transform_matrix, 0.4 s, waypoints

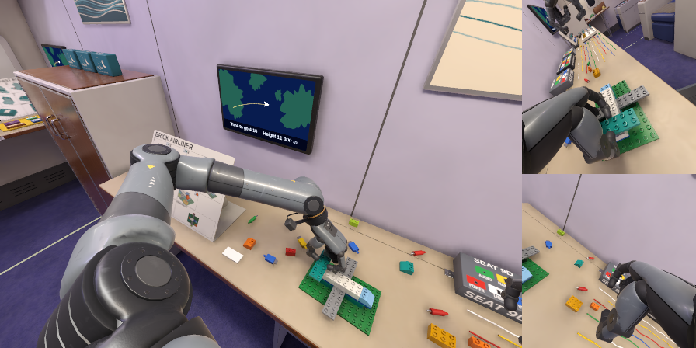R 518 -140 982, 0 0 -100, 98 18 0, 25, tips 17 18 107, 27 75 109, 6 44 75, -13 40 66. L 482 183 844, -11 3 -99, -26 96 6, 13, tips 17 -25 108, 26 -65 110, 6 -44 66, -13 -42 59. Base. Head 45 35. Camera 113 62 1394, 58 58 -57, 71 -71 0
right matrix: -0.175 0.984 0.002 0.518 0.984 0.175 -0.004 -0.140 -0.005 0.002 -1.000 0.982; gripper: 0.025; thumb: 0.017 0.018 0.107; index: 0.027 0.075 0.109; middle: 0.006 0.044 0.075; ring: -0.013 0.040 0.066
left matrix: -0.958 -0.264 -0.111 0.482 -0.269 0.963 0.030 0.183 0.099 0.058 -0.993 0.844; gripper: 0.013; thumb: 0.017 -0.025 0.108; index: 0.026 -0.065 0.110; middle: 0.006 -0.044 0.066; ring: -0.013 -0.042 0.059
base: 0.000 0.000 0.000
head: 0.785 0.611

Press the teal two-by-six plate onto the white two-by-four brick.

right matrix: -0.163 0.987 0.001 0.518 0.987 0.163 -0.007 -0.140 -0.007 0.000 -1.000 0.982; gripper: 0.026; ring: -0.013 0.040 0.067
left matrix: -0.958 -0.255 -0.129 0.482 -0.259 0.966 0.012 0.183 0.122 0.045 -0.992 0.841; gripper: 0.009; thumb: 0.018 -0.026 0.107; index: 0.026 -0.061 0.108; middle: 0.006 -0.044 0.068; ring: -0.013 -0.042 0.060
base: 0.000 0.000 -0.001
